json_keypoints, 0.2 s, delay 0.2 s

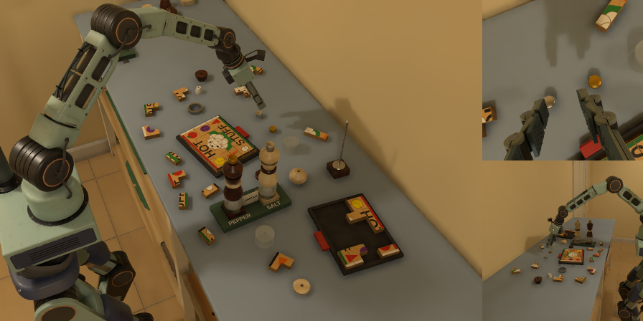R 705 202 109, 43 -4 -90, -10 -100 0, 42. Base. Camera 92 -926 1135, 31 63 -72, 90 -44 0
{"arm": {"points": [653.3, 207.1, 217.4, 707.7, 232.9, 109.1, 701.6, 171.5, 109.0]}, "base": [0.0, 0.0, 0.000]}

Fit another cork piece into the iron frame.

{"arm": {"points": [657.3, 309.9, 199.3, 713.6, 336.1, 92.0, 707.9, 274.7, 91.8]}}
